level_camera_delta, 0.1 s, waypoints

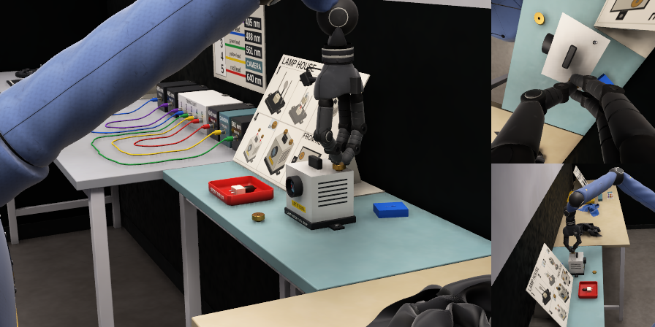R 169 385 1534, 1 100 0, 70 -1 71, 0, tips 0 -4 175, 15 4 177, -15 5 177. Base. Camera 525, -1 25 97, 100 3 0

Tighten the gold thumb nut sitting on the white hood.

R499505502501576500500t500512494i500491496m500491496 B501500500
